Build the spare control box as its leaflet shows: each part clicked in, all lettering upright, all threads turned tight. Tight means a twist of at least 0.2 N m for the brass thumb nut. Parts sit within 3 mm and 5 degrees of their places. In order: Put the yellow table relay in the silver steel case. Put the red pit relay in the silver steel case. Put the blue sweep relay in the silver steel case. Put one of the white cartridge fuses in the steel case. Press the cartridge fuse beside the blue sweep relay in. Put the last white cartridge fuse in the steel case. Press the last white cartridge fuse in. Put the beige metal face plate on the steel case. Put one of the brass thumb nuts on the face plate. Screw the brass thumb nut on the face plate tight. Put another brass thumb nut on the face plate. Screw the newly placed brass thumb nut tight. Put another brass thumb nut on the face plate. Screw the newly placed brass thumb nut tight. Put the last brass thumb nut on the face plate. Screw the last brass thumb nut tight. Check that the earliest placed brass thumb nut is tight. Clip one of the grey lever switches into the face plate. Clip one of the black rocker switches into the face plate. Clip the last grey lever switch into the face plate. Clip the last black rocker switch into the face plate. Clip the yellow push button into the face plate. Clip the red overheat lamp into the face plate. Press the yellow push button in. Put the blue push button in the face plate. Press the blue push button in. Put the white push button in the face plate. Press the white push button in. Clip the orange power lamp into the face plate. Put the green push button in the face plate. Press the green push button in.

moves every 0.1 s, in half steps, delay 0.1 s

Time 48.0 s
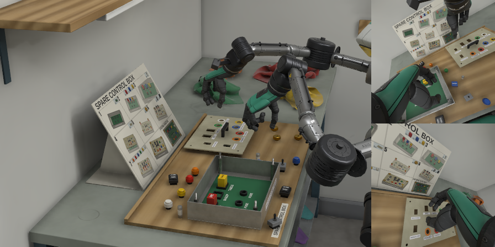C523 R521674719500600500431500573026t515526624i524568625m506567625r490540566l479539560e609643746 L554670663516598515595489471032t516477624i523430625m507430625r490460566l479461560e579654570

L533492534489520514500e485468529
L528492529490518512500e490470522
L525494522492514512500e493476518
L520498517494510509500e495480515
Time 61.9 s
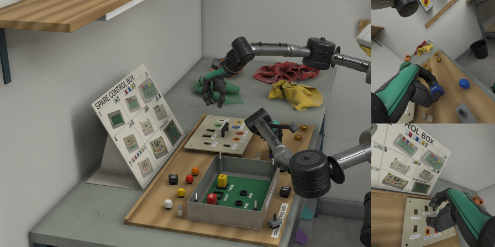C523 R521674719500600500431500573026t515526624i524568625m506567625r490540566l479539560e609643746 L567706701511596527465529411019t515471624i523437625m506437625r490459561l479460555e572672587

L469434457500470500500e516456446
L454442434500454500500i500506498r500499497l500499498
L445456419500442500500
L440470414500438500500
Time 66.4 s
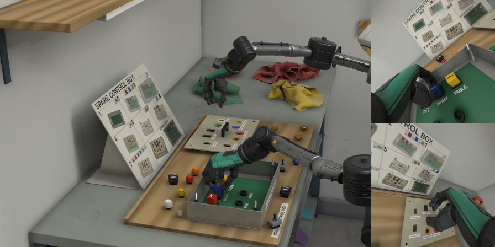C523 R522673719500600500431500573026t515526624i524568625m506567625r490540566l479539560e609643746 L518706637479598507592522469016t514469624i522438625m507438624r490457556l478458551e595660553

hold
L493538493t506461480i498521491m499519491
L492540491496500493500t506460480i498522491
L490540492496500491500t506460479m497519491
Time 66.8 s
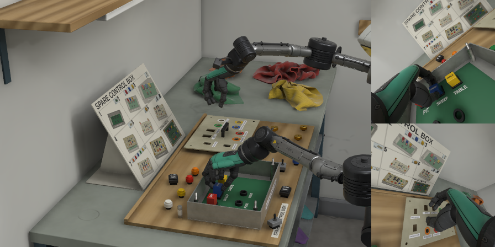C523 R522673719500600500431500573026t515526624i524568625m506567625r490540566l479539560e609643746 L518706637479598506592522469016t516469624i524439625m509439624r490457556l478458551e595660553

L491538496498500490500
Li494521491
hold
R494502499
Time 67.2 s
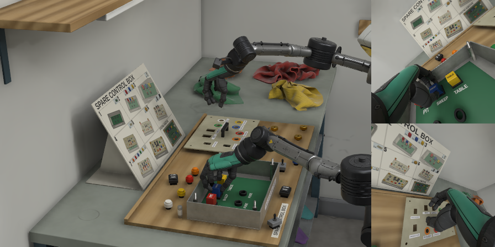C523 R522673719500600500431500573026t515526624i524568625m506567625r490540566l479539560e609643746 L517707637483598506593518468016t514469623i523438625m501438624r490457556l478458551e594660554

hold
L496534493t505469487i500517494m505516493
L497518496t502489497i500506498m502505498
L500504502t500501500i499500500m499500500
L501502504t499502500i499499500m497500500
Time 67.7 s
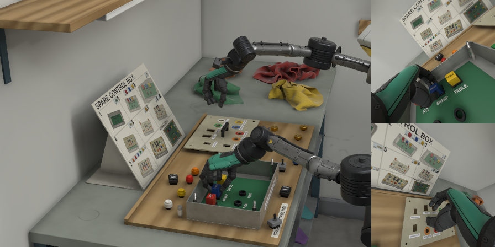C523 R522673719500600500431500573026t515526624i524568625m506567625r490540566l479539560e609643746 L517707637483598505593518468017t515469623i523437625m503437625r490457556l478458551e594660554

L500500502t500502500i499499500m498499500
L502496500t500501500i500498500m499498500
L502494500t500502500i500497500m499497500
L500488500i500498500
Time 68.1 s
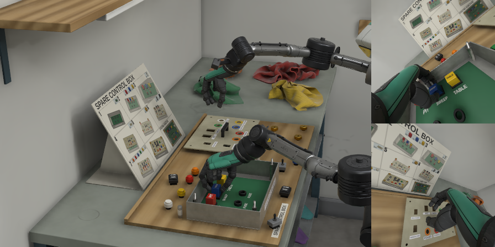C523 R521673719500600500431500573026t515526624i524568625m506567625r490540566l479539560e609643746 L517707637484599505593517468022t513472623i521435625m500435625r490457556l478458551e593660555

L500482500m501499500r500501502l500500501
L500476500t501501501i501499500m503500500r500500504l501502503
L500474500i502499500m504499500r500501503l501502506
L500484500m503499500r500502506l501501503
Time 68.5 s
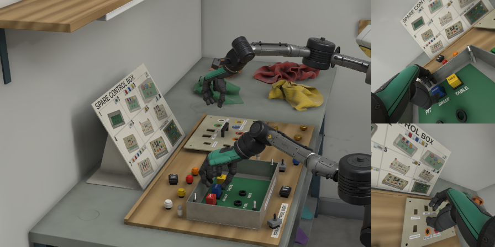C523 R521673719500600500431500573026t515526624i524568625m506567625r490540566l479539560e609643746 L517703637484599505593517468026t513474623i522433625m501433625r490458558l478459552e593660554

Lt501500500m503499500r500502505l500500502
L500500500t501500500m503500500r500501505l500500502
Lm502500500r500500502
L502498502t500498500i500502500m501502500r500500502l501501503
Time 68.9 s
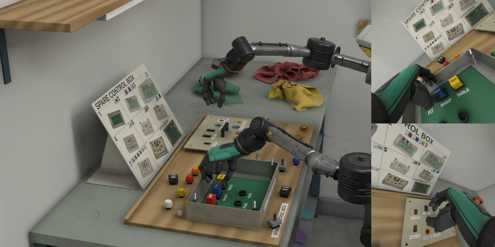C523 R521674719500600500431500573026t515526624i524568625m506567625r490540566l479539560e609643746 L517701637484599505593517468027t515474624i523433625m505433625r490460564l478460556e593659554

L503490505t501497500r500500501
L509480513t500499500
L524474538500504498500t500498500i500502500m500501500
L539474564497506495500t500500501i501500500
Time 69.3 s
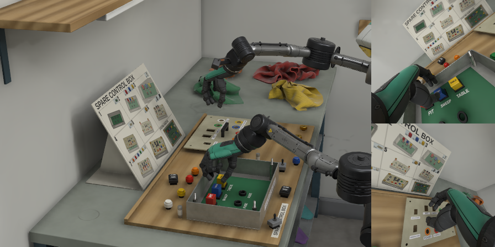C523 R521674719500600500431500573026t515526624i524568625m506567625r490540566l479539560e609643746 L518699639484599505593517468023t515472624i523434625m506434625r490460566l479461559e593659555

L551480582496506493500
L557484591498508492500t500501500i500499500e453492550
L559488594498508492500e452490554
L559492594496508493500e449492563
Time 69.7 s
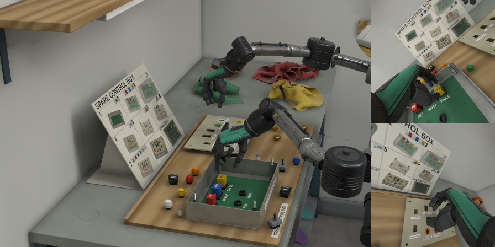C523 R521674719500600500431500573026t515526624i524568625m506567625r490540566l479539560e609643746 L528694655489599504592512464022t515472625i524434625m506435625r490460566l479461559e584658563

L559500594496510491500e451496571
L557500595496510491500
L559504592496508493500
L556512587499508494500
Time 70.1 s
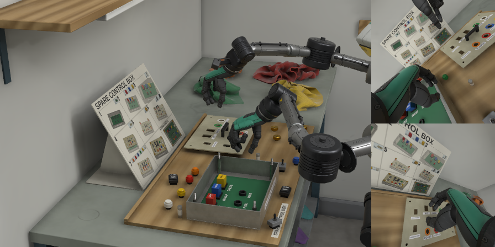C523 R521673719500600500431500573026t515526624i524568625m506567625r490540566l479539560e609643746 L542693675495600502590505457023t515472624i524434625m506435625r490460566l479461559e574657579

L547524572499506494500e475504568
L535532554499504494500
L518530529
L506522511
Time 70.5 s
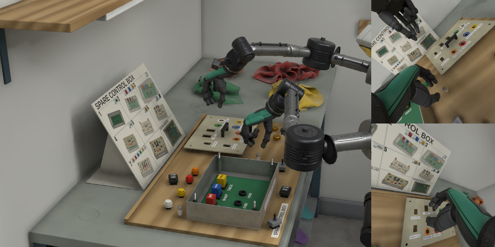C523 R521674719500600500431500573026t515526624i524568625m506567625r490540566l479539560e609643746 L552698691500600500588500453023t515472624i524434625m506435625r490460566l479461559e568658594

L502512500
hold
hold
L500500500
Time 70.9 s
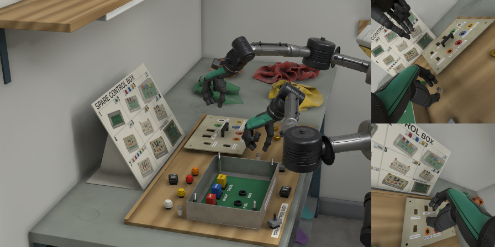C523 R521674719500600500431500573026t515526624i524568625m506567625r490540566l479539560e609643746 L553701692500600500588500453023t515472624i524434625m506435625r490460566l479461559e568660595

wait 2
L500508500
L500518500
L502524500
L502524500
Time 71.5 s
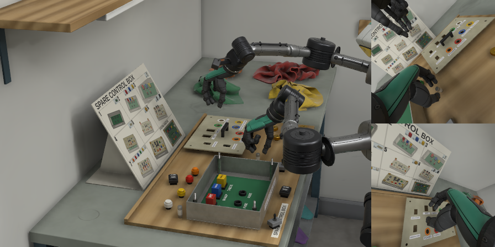C523 R521674719500600500431500573026t515526624i524568625m506567625r490540566l479539560e609643746 L553704692500600500588500453023t515472624i524434625m506435625r490460566l479461559e568661595

L500520500
L500514500
L500506500
L500502500
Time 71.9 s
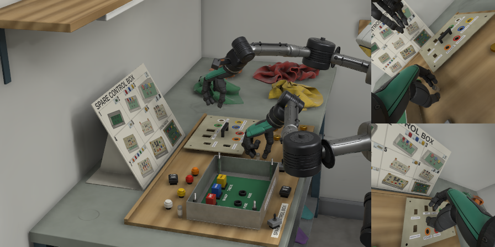C523 R521674719500600500431500573026t515526624i524568625m506567625r490540566l479539560e609643746 L553708693500600500588500453023t515472624i524434625m506435625r490460566l479461559e568663595

hold
hold
Lt500497500i500503500m500502500
Lt500495500i500505500m500505500
Lt500495500i500505500
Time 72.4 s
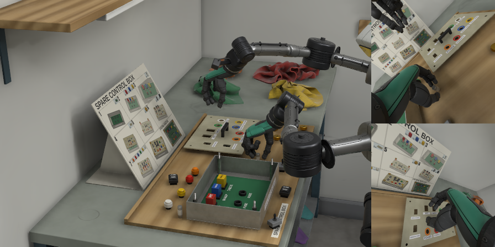C523 R521674719500600500431500573026t515526624i524568625m506567625r490540566l479539560e609643746 L553708693500600500588500453020t515471624i524436626m506436625r490460566l479461559e568663595

Lt500495500i500505500m500505500
Lt500496500i500505500m500505500
Lt500496500i500506500m500505500
Lt500496500i500506500m500505500
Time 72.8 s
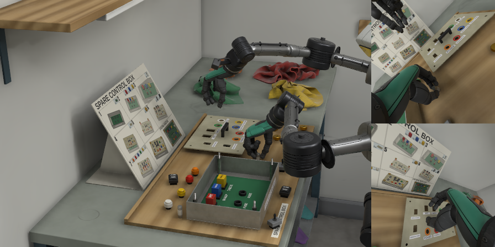C523 R521674719500600500431500573026t515526624i524568625m506567625r490540566l479539560e609643746 L553708693500600500588500453008t515465625i524442626m506442625r490460566l479461559e568663595

Lt500498499i500502499m500501499
Lt500494498i499502499m500502499r500500499l500500499
Lt501489496i499503498m500504498r500500497l500500498
L502498500t501488496i499505498m500505498l501500497
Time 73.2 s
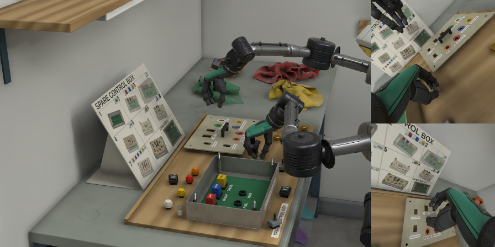C523 R521674719500600500431500573026t515526624i524568625m506567625r490540566l479539560e609643746 L553708693500600500588500453006t515465624i524444626m506444625r490460565l479461559e568663595

L502486500m500505497r500500497
L499470496i499507498m499506497r500500497l501499497
L495446485r500500497e503472485
L489430467i498506498r500500497l500500498e508464470
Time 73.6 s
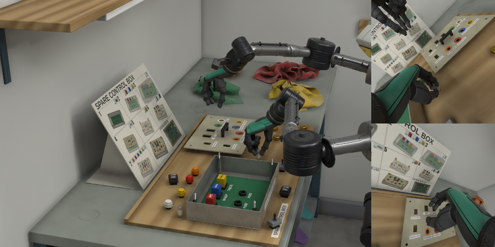C523 R521674719500600500431500573026t515526624i524568625m506567625r490540566l479539560e609643746 L553704692500600500588500453004t515463624i524444626m506444625r490460561l479460555e568662594

L482432438m500505498r500500497l500500498
L474446411
L468462398
L467476394m500504498r500499498l500499499
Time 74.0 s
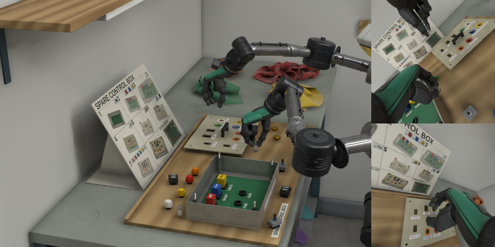C523 R521674719500600500431500573026t515526624i524568625m506567625r490540566l479539560e609643746 L548691677500600501588500453004t515463624i524444626m506445625r490460558l479460553e572656582

L468490392
L468500392e567496415
L467512394498500500500r499499499l500499499
L470524402
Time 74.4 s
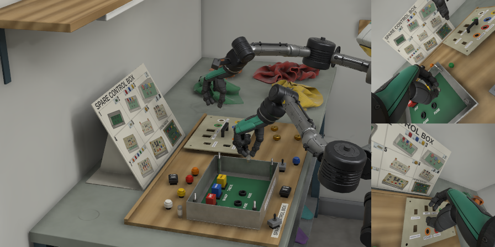C523 R521674719500600500431500573026t515526624i524568625m506567625r490540566l479539560e609643746 L540689653500600501588500453004t515463624i524444626m506445625r490459557l478459552e585656563

L479542425
L486550452i499507497r500498499
L493542477
L498528492
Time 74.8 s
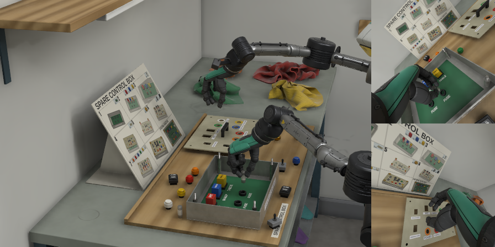C523 R521674719500600500431500573026t515526624i524568625m506567625r490540566l479539560e609643746 L536698639500600500588500453004t515463624i524444625m506445625r490458556l478458551e596657552

L500514498
hold
hold
hold
L502502502500500502500
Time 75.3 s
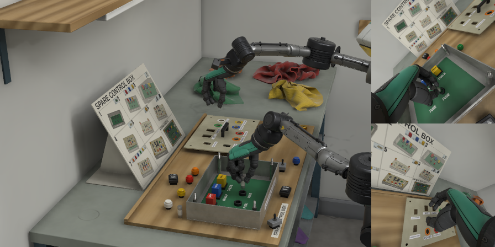C523 R521674719500600500431500573026t515526624i524568625m506567625r490540566l479539560e609643746 L536701638500600500588500453004t515463624i524445625m506445625r490457556l478458551e597658551

L502506500503500504500
L502508498503500504500
L500508498
L500508500
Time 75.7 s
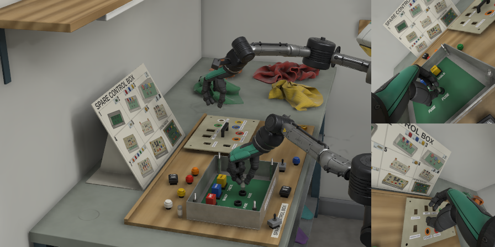C523 R521674719500600500431500573026t515526624i524568625m506567625r490540566l479539560e609643746 L536702638498600501588502453004t515463624i524445625m506445625r490457556l478458551e598658551

L500508502
L500508502
L502508500
L502508500
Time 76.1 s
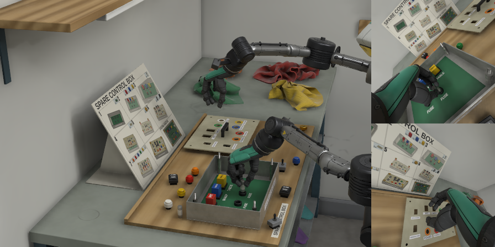C523 R521674719500600500431500573026t515526624i524568625m506567625r490540566l479539560e609643746 L536704639498600501588502453004t515463624i524445625m506445625r490457556l478458551e598658551

hold
L500502500
hold
hold
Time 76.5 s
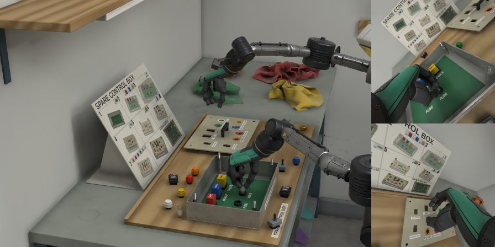C523 R521674719500600500431500573026t515526624i524568625m506567625r490540566l479539560e609643746 L536706638498600501588502453004t515463624i524445625m506445625r490457556l478458551e599659551

hold
Lt500495499i499503499m500502499
Lt499500500i500501500m500501500
Lt500501500i500499500m500499500
Lt500501500i500498500m500498500
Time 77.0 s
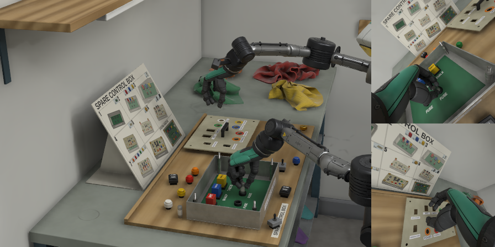C523 R521674719500600500431500573026t515526624i524568625m506567625r490540566l479539560e609643746 L536706638498600501588502453006t515465624i525444626m506444625r490457556l478458551e599659551

Lt500502500i500497500m500497500
Lt500503500i500497500m500497500
Lt500508500i500491500m500490500r500502504l500500502
Lt500509500i499490500m500489500r500501504l500501503
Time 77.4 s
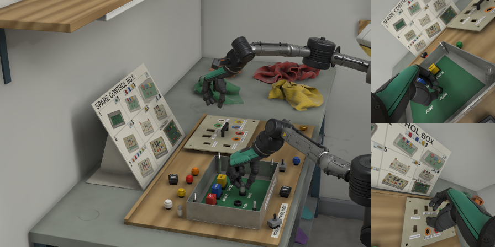C523 R521674719500600500431500573026t515526624i524568625m506567625r490540566l479539560e609643746 L536706638498600501588502453012t515468624i525440625m506441625r490457556l478458551e599659551

Lr500502507l501503504
Ll501502505
Lr500500503l500500503
Lr500500502l500500503
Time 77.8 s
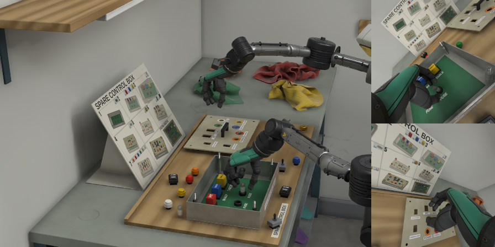C523 R521674719500600500431500573026t515526624i524568625m506567625r490540566l479539560e609643746 L536706638498600501588502453030t515475624i524431625m506431625r490459563l479461557e599659551

Lr500500502
L500498500
L500494500m501500500r500500502l501500501
L500490500
L500484500
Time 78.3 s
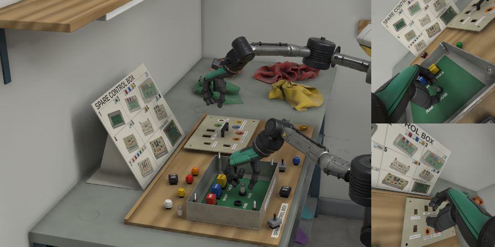C523 R521674719500600500431500573026t515526624i524568625m506567625r490540566l479539560e609643746 L536705638498600501588502453030t515476624i524431625m506431625r490459565l479461559e599659551

L500478502
L496476503
L489476506
L482482510500500498500
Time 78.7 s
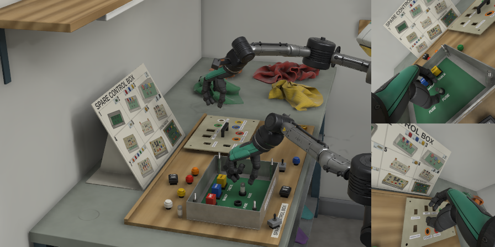C523 R521674719500600500431500573026t515526624i524568625m506567625r490540566l479539560e609643746 L535701639498600501588502453030t515476624i524431625m507431625r490459566l479461559e598658551

L478492511497500496500
L480500510
L487502507
L496502501500500500500
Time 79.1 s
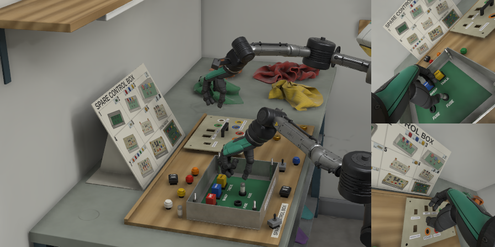C523 R521674719500600500431500573026t515526624i524568625m506567625r490540566l479539560e609643746 L531699641500600500588500453030t515476624i524431625m507431625r490459566l479461559e594658554

L500500500
hold
hold
hold
L502504500
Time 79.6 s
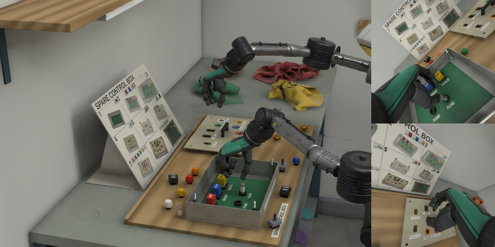C523 R521674719500600500431500573026t515526624i524568625m506567625r490540566l479539560e609643746 L531699641500600500588500453030t515476624i524431625m507431625r490459566l479461559e593658555

L502508500
L502510500
L500510500
L500512500
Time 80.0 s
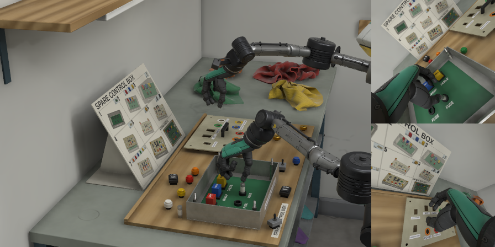C523 R521674719500600500431500573026t515526624i524568625m506567625r490540566l479539560e609643746 L531701641500600500588500453030t515476624i524431625m507431625r490459566l479461559e593659555

L500512500
L500516500
L498522500
L498524498
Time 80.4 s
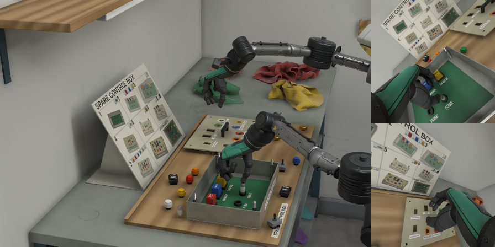C523 R521673719500600500431500573026t515526624i524568625m506567625r490540566l479539560e609643746 L531702642499600500588501453031t515476624i524431625m507431625r490459566l479461559e593659555

hold
hold
Lt501498501
hold
L500530500500500500500
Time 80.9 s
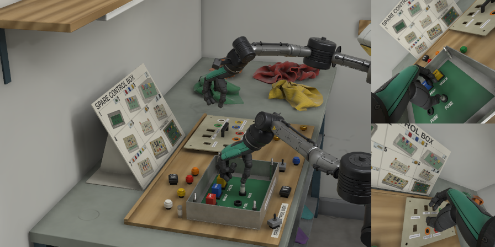C523 R521673719500600500431500573026t515526624i524568625m506567625r490540566l479539560e609643746 L531702641500600500588500453031t515476624i524431625m507431625r490459566l479461559e593659555

L500538500
hold
L500540498
Lt503498501
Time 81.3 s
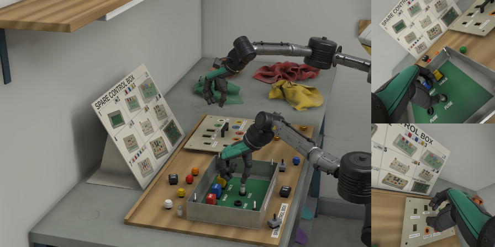C523 R522673719500600500431500573026t515526624i524568625m506567625r490540566l479539560e609643746 L531702642500600500588500452030t513476624i524431625m507431625r490459566l479461559e593659555

L498538500
Lt504498501
L500536500
L500524498t505497500
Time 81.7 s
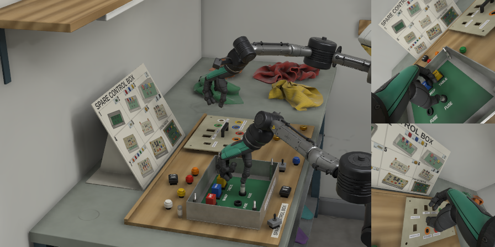C523 R522673719500600500431500573026t515526624i524568625m506567625r490540566l479539560e609643746 L531702642501600500588499452031t513476625i524431625m507431625r490459566l479461559e592660556

L499508496t506497500
L499490496e509488492
L502474498t505498500
L502474500t500501500
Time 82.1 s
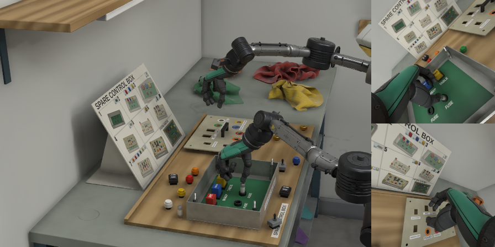C523 R521674719500600500431500573026t515526624i524568625m506567625r490540566l479539560e609643746 L530701641501600500588499453028t518474625i524431625m507431625r490459566l479461559e593659555

Lt497502500
L500498498
hold
Lt499497500i500503500m500502500
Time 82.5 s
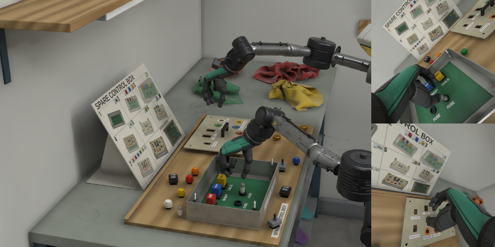C523 R521673719500600500431500573026t515526624i524568625m506567625r490540566l479539560e609643746 L531698641500600500588500453030t516475625i524431625m507431625r490459566l479461559e593658555

L493490495500504500500i500502500m500501500r500500499
L483480487500512500500t500492498i500504499m499503499r500500498l500500499
L462474471500526500500t500499500i500501500m499500500r500501500l500500501
L438470453500538500500t500496499i500502500m500502500r500501500l500500499
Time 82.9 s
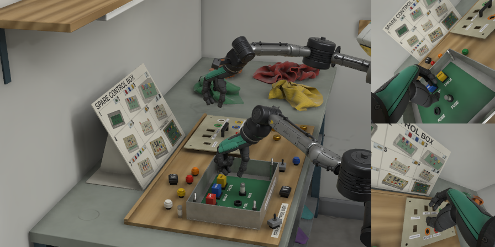C523 R521673719500600500431500573026t515526624i524568625m506567625r490540566l479539560e609643746 L528696639500600500585500447022t515470624i524434625m506433625r490459565l479461559e593657554

L421470440500548500500t500502501i500500501m500501501r500500501l500500501
L412472436500554502500t500499500i500501500m500501500
L410480434500556502500t500502501i500499500m500501500
L411488434500554500500
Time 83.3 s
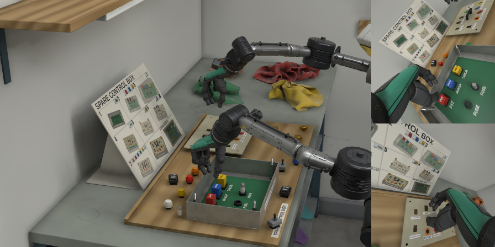C523 R521673719500600500431500573026t515526624i524568625m506567625r490540566l479539560e609643746 L511689627500600500560500420021t515470624i524435626m506434625r490460566l479461560e591657557

L421504440498550500500
L430518447498544502500
L444532456498534502500
L466550470498522502500
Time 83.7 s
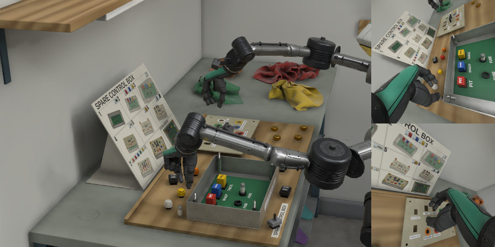C523 R521674719500600500431500573026t515526624i524568625m506567625r490540566l479539560e609643746 L494691615501600501528500404023t515472625i524434626m506434625r490460566l479461560e579658571

L482554483498512502500
L492542491
L497524496
L500510498
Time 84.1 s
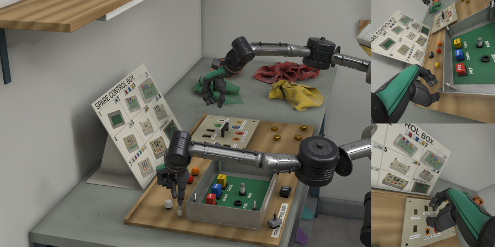C523 R521674719500600500431500573026t515526624i524568625m506567625r490540566l479539560e609643746 L491701612500600500520500402023t515472625i524434626m506434625r490460566l479461560e574660579

hold
hold
L504508499
L506518499
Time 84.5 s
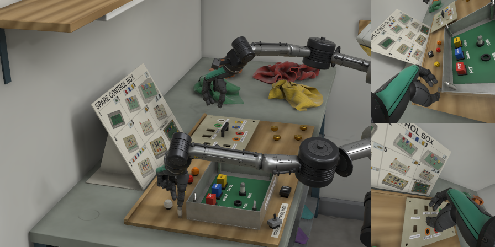C523 R521674719500600500431500573026t515526624i524568625m506567625r490540566l479539560e609643746 L491702612500600500520500402023t515472625i524434626m506434625r490460566l479461560e574661579

L505524497e500504492
L502524498e499502496
L502520500500500500500
L502514502
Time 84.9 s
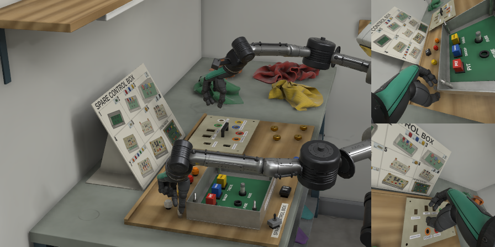C523 R521674719500600500431500573026t515526624i524568625m506567625r490540566l479539560e609643746 L491707612500600500520500402023t515472625i524434626m506434625r490460566l479461560e575662577

L500506500
hold
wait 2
Lt500494500i500505500m500504500
hold
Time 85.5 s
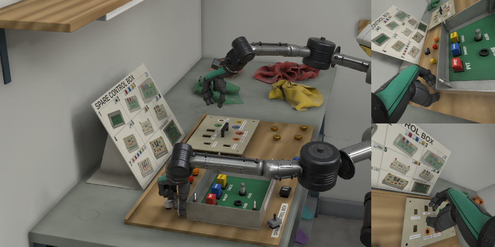C523 R521674719500600500431500573026t515526624i524568625m506567625r490540566l479539560e609643746 L491708612500600500520500402023t515472625i524434626m506434625r490460566l479461560e575663577

Lt500494500i500506500m500505500
Lt500494500i500506500m500505500
Lt500494500i500506500m500505500
Lt500494500i500506500m500505500
